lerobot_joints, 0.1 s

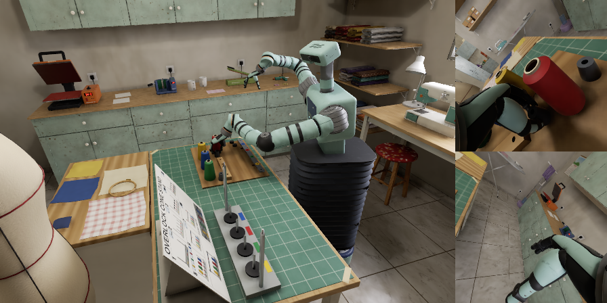R joints 140 116 -107 128 -130 103 -150, 400 -400 1141, 0 0 -100, 91 -42 0, 81, tips 13 -10 103, 18 89 104, 3 90 105. L joints 78 23 -61 75 68 -106 115, 615 30 898, 0 0 -100, -95 -32 0, 20, tips 13 -24 104, 20 -57 105, 5 -56 105. Torso joints 230. Base. Camera 488 1316 1607, 5 -88 -48, -100 -3 -4
{"right_j1.pos": 140.0, "right_j2.pos": 116.0, "right_j3.pos": -107.2, "right_j4.pos": 128.4, "right_j5.pos": -130.2, "right_j6.pos": 103.4, "right_j7.pos": -150.4, "right_grip.pos": 100, "right_thumb_x.pos": 12.6, "right_thumb_y.pos": -10.3, "right_thumb_z.pos": 103.3, "right_index_x.pos": 17.8, "right_index_y.pos": 89.0, "right_index_z.pos": 104.3, "right_middle_x.pos": 3.4, "right_middle_y.pos": 89.6, "right_middle_z.pos": 105.3, "left_j1.pos": 78.1, "left_j2.pos": 22.9, "left_j3.pos": -61.4, "left_j4.pos": 74.6, "left_j5.pos": 67.6, "left_j6.pos": -106.5, "left_j7.pos": 115.4, "left_grip.pos": 25, "left_thumb_x.pos": 12.7, "left_thumb_y.pos": -23.6, "left_thumb_z.pos": 104.1, "left_index_x.pos": 20.3, "left_index_y.pos": -57.0, "left_index_z.pos": 104.7, "left_middle_x.pos": 5.0, "left_middle_y.pos": -55.6, "left_middle_z.pos": 104.6, "t1.pos": 229.7, "forward.pos": 0.0, "left.pos": 0.0, "turn_left.pos": 0.0}

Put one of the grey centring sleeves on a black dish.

{"right_j1.pos": 140.0, "right_j2.pos": 116.0, "right_j3.pos": -107.1, "right_j4.pos": 128.5, "right_j5.pos": -130.3, "right_j6.pos": 103.4, "right_j7.pos": -150.4, "right_grip.pos": 100, "right_thumb_x.pos": 12.6, "right_thumb_y.pos": -10.3, "right_thumb_z.pos": 103.3, "right_index_x.pos": 17.8, "right_index_y.pos": 89.0, "right_index_z.pos": 104.3, "right_middle_x.pos": 3.4, "right_middle_y.pos": 89.6, "right_middle_z.pos": 105.3, "left_j1.pos": 78.7, "left_j2.pos": 24.9, "left_j3.pos": -59.9, "left_j4.pos": 77.5, "left_j5.pos": 70.2, "left_j6.pos": -109.5, "left_j7.pos": 116.2, "left_grip.pos": 6, "left_thumb_x.pos": 13.0, "left_thumb_y.pos": -29.5, "left_thumb_z.pos": 102.9, "left_index_x.pos": 19.9, "left_index_y.pos": -53.7, "left_index_z.pos": 104.0, "left_middle_x.pos": 5.0, "left_middle_y.pos": -53.0, "left_middle_z.pos": 103.6, "t1.pos": 229.8, "forward.pos": -0.1, "left.pos": -0.1, "turn_left.pos": 0.0}
